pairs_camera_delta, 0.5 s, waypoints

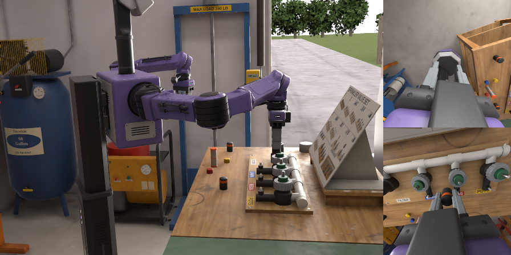R 290 57 1454, 4 97 23, -11 24 -96, 27. L -35 -108 2042, 4 97 23, 79 12 -61, 41. Base. Camera 553, -4 -97 -23

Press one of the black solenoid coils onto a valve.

R: position x=+10 y=+12 z=-37 rotation rx=+0.1 ry=+1.8 rz=+0.5 grip=-26 | L: position x=+0 y=+0 z=+0 | base forward=+0 left=+0 turn_left=+0.0
